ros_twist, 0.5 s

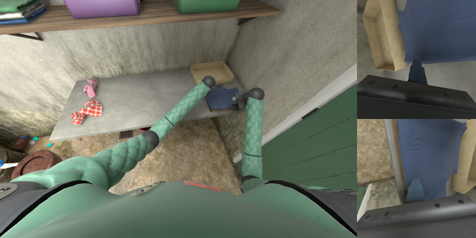R 744 -411 902, 50 18 -85, 79 30 53, 0. L 867 -232 925, 61 -21 -77, -73 25 -64, 0. Base. Head 0 55. Camera 135 -4 1571, 57 0 -82, 0 -100 0

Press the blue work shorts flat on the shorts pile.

right_twist: {linear: {x: 0.000, y: 0.000, z: -0.049}, angular: {x: 0.00, y: 0.00, z: 0.00}}
right_gripper: {position: 0.000}
left_twist: {linear: {x: 0.147, y: 0.032, z: -0.033}, angular: {x: 0.08, y: 0.24, z: -0.10}}
left_gripper: {position: 0.000}
cmd_vel: {linear: {x: 0.000, y: 0.000}, angular: {z: 0.000}}
head: {pan: 0.00, tilt: 0.00}
